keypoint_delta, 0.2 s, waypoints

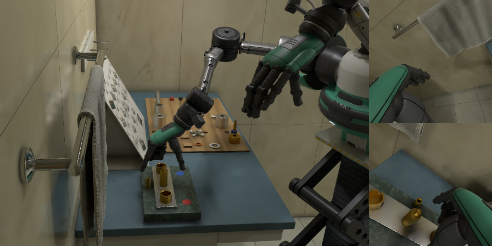R -33 594 1052, 2 100 -7, -99 1 -14, 72, tips 15 -12 123, 15 106 124, 6 44 75, -10 40 66, -22 39 59. L 182 267 734, 0 100 0, 89 0 45, 96, tips 15 12 123, 21 -106 124, 4 -106 125, -13 -107 122, -28 -104 102. Base. Camera 669, 2 39 92, 100 -5 0

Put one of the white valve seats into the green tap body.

R502485507480500497520499502t500516500i500489502m500500500r500500500l500500500 L500500500 B500500500
